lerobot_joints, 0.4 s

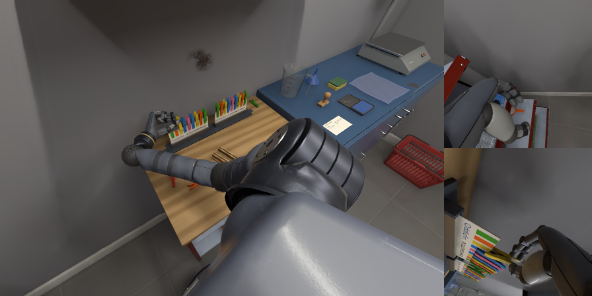R joints 25 15 -24 75 -66 -95 2, 538 -433 152, -40 -91 -8, 91 -41 6, 8, tips 15 34 124, 24 56 125, 6 57 124, -10 43 56, -22 42 51. L joints 53 67 -55 111 49 -71 53, 551 350 211, 0 0 -100, -98 -19 0, 36, tips 15 -21 124, 24 -72 125, 6 -73 125, -10 -40 66, -21 -39 60. Torso joints 809. Base. Head -58 52. Camera 90 -64 664, 33 -53 -79, -85 -53 0
{"right_j1.pos": 24.9, "right_j2.pos": 15.0, "right_j3.pos": -23.6, "right_j4.pos": 75.4, "right_j5.pos": -66.0, "right_j6.pos": -94.9, "right_j7.pos": 2.1, "right_grip.pos": 8, "right_thumb_x.pos": 15.0, "right_thumb_y.pos": 33.6, "right_thumb_z.pos": 124.0, "right_index_x.pos": 24.4, "right_index_y.pos": 55.6, "right_index_z.pos": 125.4, "right_middle_x.pos": 6.2, "right_middle_y.pos": 57.4, "right_middle_z.pos": 124.3, "right_ring_x.pos": -10.1, "right_ring_y.pos": 43.3, "right_ring_z.pos": 55.9, "right_little_x.pos": -21.9, "right_little_y.pos": 41.9, "right_little_z.pos": 50.6, "left_j1.pos": 53.1, "left_j2.pos": 67.2, "left_j3.pos": -55.0, "left_j4.pos": 110.7, "left_j5.pos": 48.5, "left_j6.pos": -71.3, "left_j7.pos": 53.4, "left_grip.pos": 38, "left_thumb_x.pos": 15.2, "left_thumb_y.pos": -21.1, "left_thumb_z.pos": 123.9, "left_index_x.pos": 23.7, "left_index_y.pos": -72.4, "left_index_z.pos": 125.1, "left_middle_x.pos": 6.4, "left_middle_y.pos": -72.6, "left_middle_z.pos": 125.1, "left_ring_x.pos": -9.9, "left_ring_y.pos": -40.4, "left_ring_z.pos": 66.1, "left_little_x.pos": -21.1, "left_little_y.pos": -39.5, "left_little_z.pos": 59.7, "t1.pos": 809.3, "forward.pos": 0.0, "left.pos": 0.0, "turn_left.pos": 0.0, "pan.pos": -58.2, "tilt.pos": 51.7}

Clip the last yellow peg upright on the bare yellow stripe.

{"right_j1.pos": 24.8, "right_j2.pos": 14.5, "right_j3.pos": -23.8, "right_j4.pos": 73.2, "right_j5.pos": -66.2, "right_j6.pos": -94.4, "right_j7.pos": 4.1, "right_grip.pos": 0, "right_thumb_x.pos": 18.8, "right_thumb_y.pos": 50.5, "right_thumb_z.pos": 118.3, "right_index_x.pos": 21.5, "right_index_y.pos": 44.3, "right_index_z.pos": 121.2, "right_middle_x.pos": 5.3, "right_middle_y.pos": 51.8, "right_middle_z.pos": 121.8, "right_ring_x.pos": -10.1, "right_ring_y.pos": 43.8, "right_ring_z.pos": 55.4, "right_little_x.pos": -21.4, "right_little_y.pos": 41.4, "right_little_z.pos": 51.2, "left_j1.pos": 53.1, "left_j2.pos": 67.2, "left_j3.pos": -55.0, "left_j4.pos": 110.7, "left_j5.pos": 48.5, "left_j6.pos": -71.3, "left_j7.pos": 53.4, "left_grip.pos": 38, "left_thumb_x.pos": 15.3, "left_thumb_y.pos": -20.6, "left_thumb_z.pos": 123.9, "left_index_x.pos": 23.7, "left_index_y.pos": -72.3, "left_index_z.pos": 125.0, "left_middle_x.pos": 6.3, "left_middle_y.pos": -72.7, "left_middle_z.pos": 125.1, "left_ring_x.pos": -10.0, "left_ring_y.pos": -40.5, "left_ring_z.pos": 65.7, "left_little_x.pos": -20.7, "left_little_y.pos": -39.5, "left_little_z.pos": 59.7, "t1.pos": 809.3, "forward.pos": 0.0, "left.pos": 0.0, "turn_left.pos": 0.0, "pan.pos": -58.1, "tilt.pos": 51.8}
